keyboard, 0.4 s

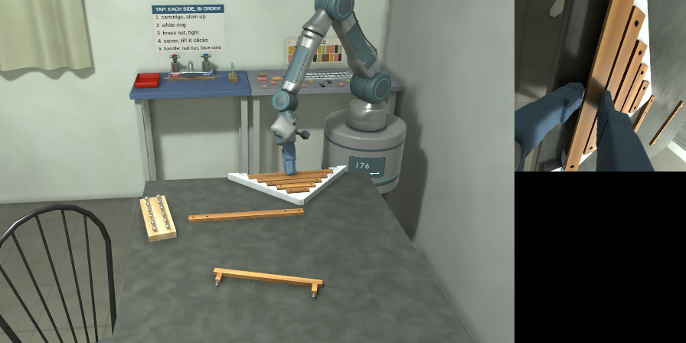R 119 796 1517, 8 84 -54, 13 -54 -83, 26. Base. Camera 1584, 0 46 89, 100 0 0

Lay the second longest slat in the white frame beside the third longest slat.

> a2 r20 s3
